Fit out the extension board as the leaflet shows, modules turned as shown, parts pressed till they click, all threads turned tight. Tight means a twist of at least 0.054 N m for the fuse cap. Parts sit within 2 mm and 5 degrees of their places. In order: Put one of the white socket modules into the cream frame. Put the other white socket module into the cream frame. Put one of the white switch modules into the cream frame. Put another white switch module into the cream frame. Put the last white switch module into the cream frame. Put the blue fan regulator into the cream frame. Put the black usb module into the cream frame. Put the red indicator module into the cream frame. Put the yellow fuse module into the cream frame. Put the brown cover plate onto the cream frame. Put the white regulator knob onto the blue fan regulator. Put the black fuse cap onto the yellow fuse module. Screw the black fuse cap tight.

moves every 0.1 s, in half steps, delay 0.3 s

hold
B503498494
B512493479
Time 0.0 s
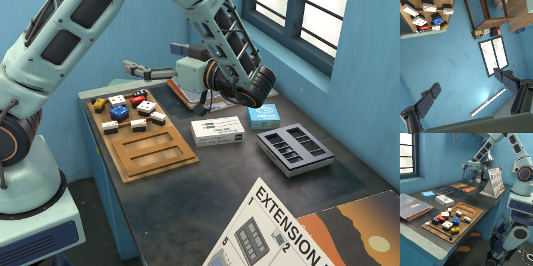C535 R472600468422507562437494422138e480527397

B521488464
B524486458
B520488465
B511494480
hold
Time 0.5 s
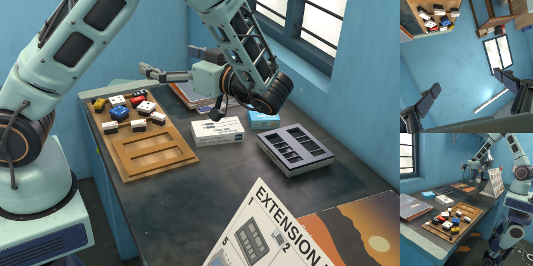C535 R485601463427507568432494427138e485526394

hold
hold
hold
hold
hold
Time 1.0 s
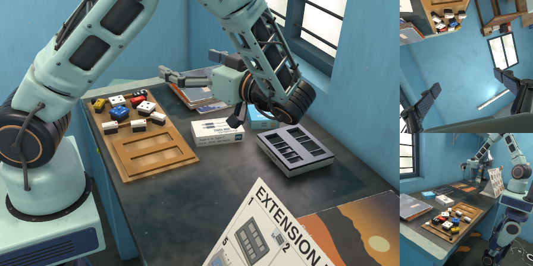C535 R493600460430507571428494431138e492527389

R497500505498500499500
R489502512496502495489
R471508536491504489500
R451516559482508481475
R431534586472512474500
R414550604466514468475
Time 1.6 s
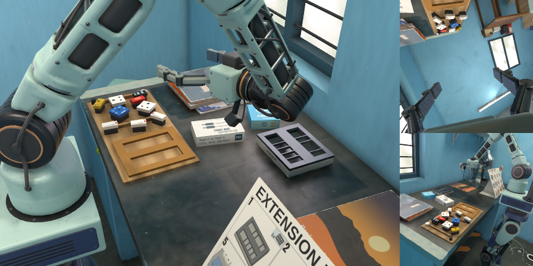C535 R491601462431510572427494432132e491525390

R405566617461514465500
R403576621458516465472
R400580621457516467500
R403580618457516467475
R418568602464514471500
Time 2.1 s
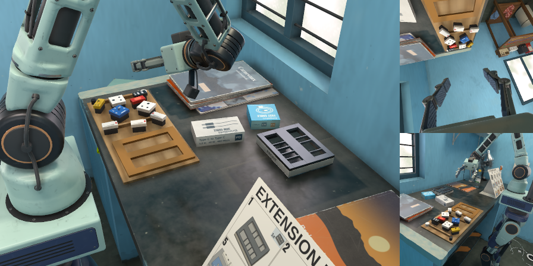C535 R470614488447547570419496441091e470513400

R432554584471510478500
R442548577473510482490e475520577
R442556577475510483500e468530592
R441568578475510483493e452540605
R453568560480508487500e452542590
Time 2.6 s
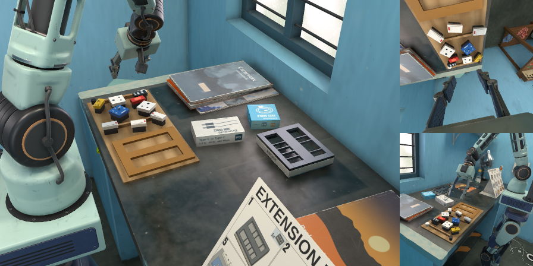C535 R448633515469579552413498451060e459513418

R475556534489504491500e467534560
R492536512e485520533
R501520503e497508515
R502508501500502500500e502504504
hold
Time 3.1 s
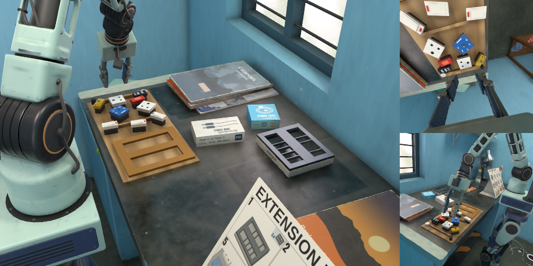C535 R437649530481590539410500456049e448523442

hold
hold
R498506499
R498514499
R498528499
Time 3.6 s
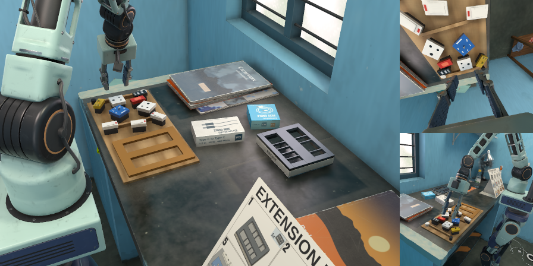C535 R437650530481590539410500457049e449524442

R498540499
R498544499
R500542500
R500532500
R500518500500500500483
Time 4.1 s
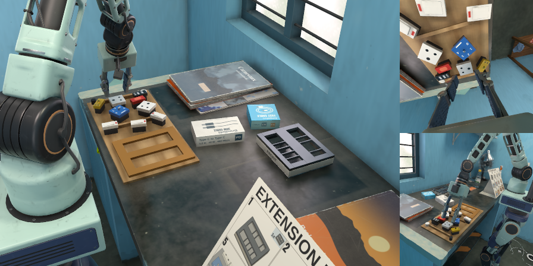C535 R436657530481590539410500456049e450526445

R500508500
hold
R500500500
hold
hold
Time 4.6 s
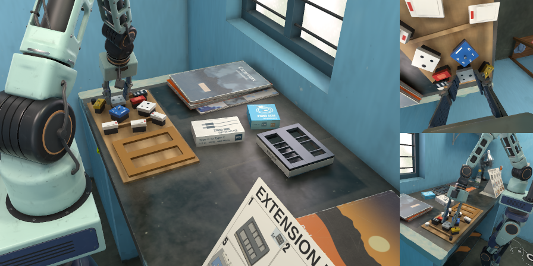C535 R436663530481590539410500457044e453531449

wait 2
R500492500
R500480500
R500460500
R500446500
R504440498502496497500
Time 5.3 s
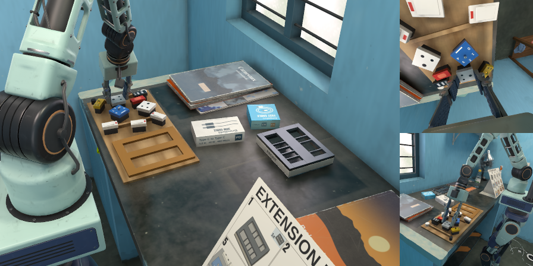C535 R436661530481590539410500457043e452529448

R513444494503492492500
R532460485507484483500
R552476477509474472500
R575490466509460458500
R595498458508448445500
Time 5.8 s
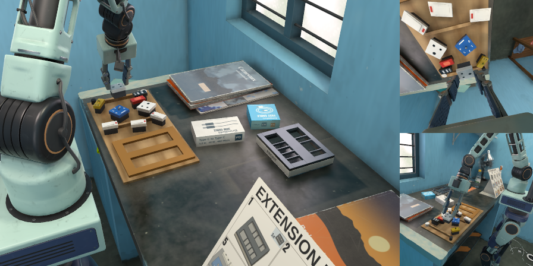C535 R438648529483590540412505453044e448523441

R611500452500440435500
R619500447490436431500
R621500448479434431500
R625498449469434434500
R627498450459432439500
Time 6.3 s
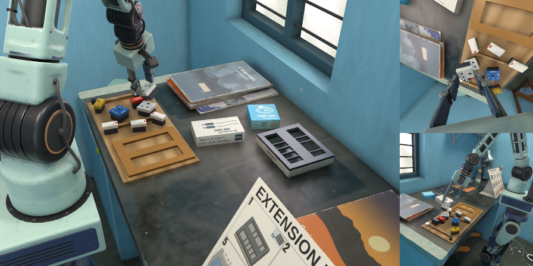C535 R463646518507590542453540421042e446517433

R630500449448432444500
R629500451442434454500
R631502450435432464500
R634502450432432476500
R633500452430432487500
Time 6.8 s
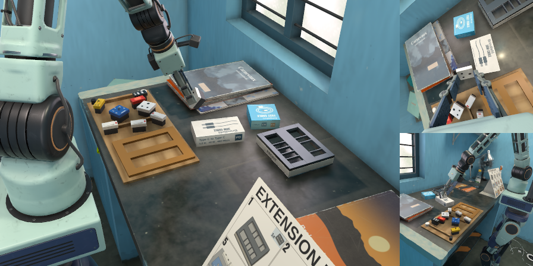C535 R496646504535591524530513406042e441517435

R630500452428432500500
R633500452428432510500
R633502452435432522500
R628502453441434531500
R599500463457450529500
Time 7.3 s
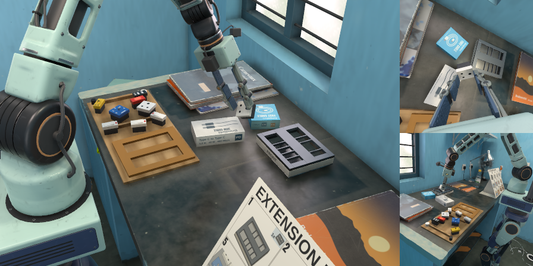C535 R532646491541591489579459454041e461527440

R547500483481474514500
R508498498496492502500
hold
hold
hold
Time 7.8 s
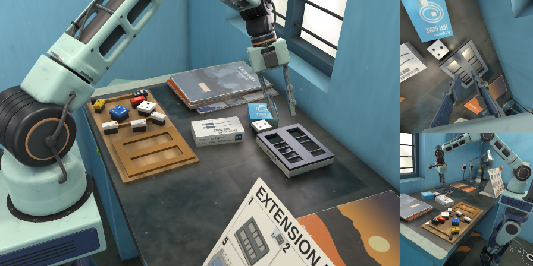C535 R556646481530591470595470506032e485544442

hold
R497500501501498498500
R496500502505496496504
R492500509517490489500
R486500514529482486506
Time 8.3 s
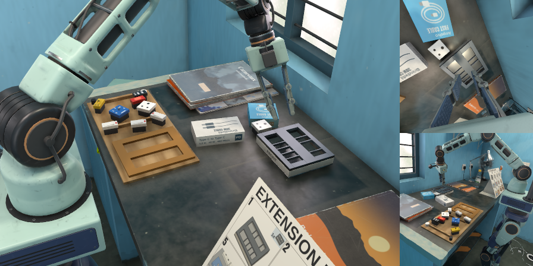C535 R555646482531590470595469506032e484543442

R479498517542474487500
R477498521551470495505
R478500522551470510500
R483500522546470521505e552484400
R491500521539472528500e581512393
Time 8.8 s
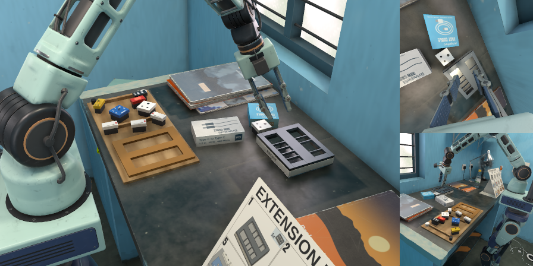C535 R552646485542591499590458512043e478531434

R494500523529474536500e600544393
R496502528524472543504e609574404
R494512530515472546500e603598439
R494526527506474545500
R494538520501482532500
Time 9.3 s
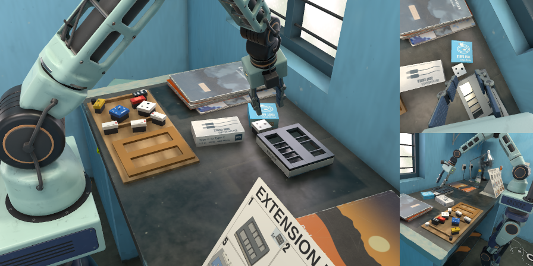C535 R547646492511591541594477525055e497534405

R497542512499488519500
R496534507
R499522502
R500510500
hold
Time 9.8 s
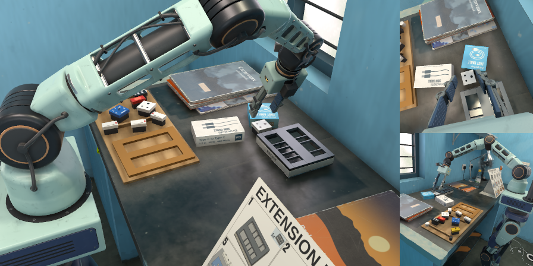C535 R546654496482589542592500539055e511553404

hold
hold
R500502500
R500506500
R502516501499498502500
R502524501
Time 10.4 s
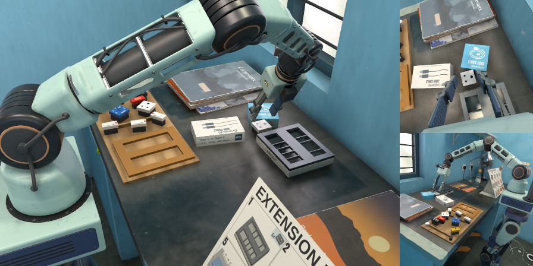C535 R546656497482589542592500539055e512555405

R500530500
R500528500
R498522499
R500514500501500498477
hold
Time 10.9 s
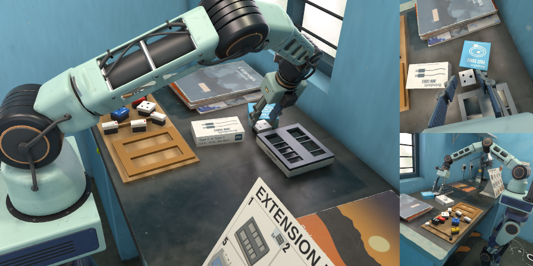C535 R546662497481589542592501539055e513558406

hold
hold
hold
hold
hold
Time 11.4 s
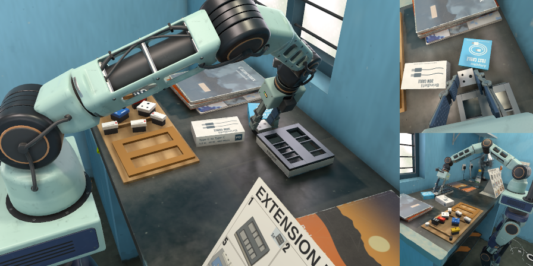C535 R546665497482589542592500539044e514560406

hold
R500490500
R500478500
R500460500
R506446499
R525440488
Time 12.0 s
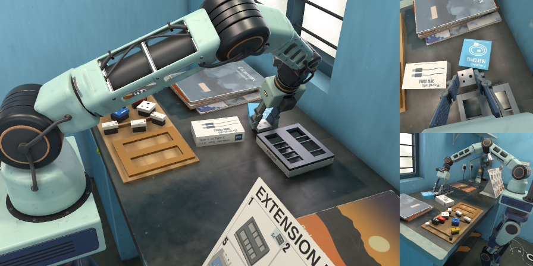C535 R546663497482589542592500539043e514559406

R550444476
R574466465
R584490460499498502500
R578514463
R561526473
